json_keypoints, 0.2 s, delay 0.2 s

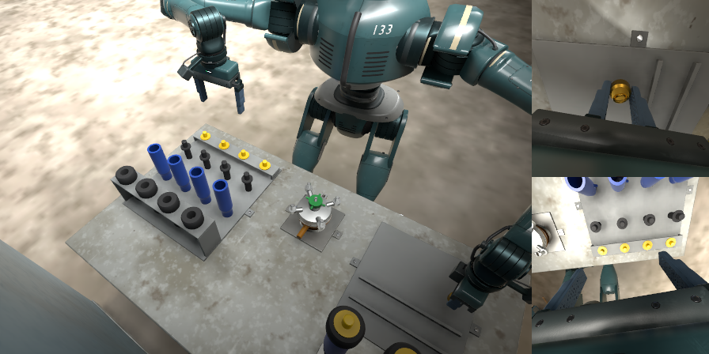R 337 -272 1027, -1 -1 -100, 0 -100 1, 110. L 458 427 772, 1 0 -100, 96 -26 1, 29. Base. Camera 868 186 1537, -54 -34 -77, -48 88 -5
{"right": {"points": [337.3, -270.7, 1146.8, 336.6, -206.5, 1026.4, 336.5, -336.5, 1027.2]}, "left": {"points": [456.3, 427.2, 892.3, 481.2, 420.8, 772.6, 434.1, 433.7, 772.0]}, "base": [0.0, 0.0, 0.000]}

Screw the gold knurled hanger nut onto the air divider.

{"right": {"points": [337.3, -270.8, 1146.7, 336.5, -206.6, 1026.3, 336.5, -336.6, 1027.2]}, "left": {"points": [440.4, 336.1, 931.4, 464.0, 336.0, 811.5, 418.5, 335.7, 811.2]}, "base": [-0.1, 0.0, 0.000]}
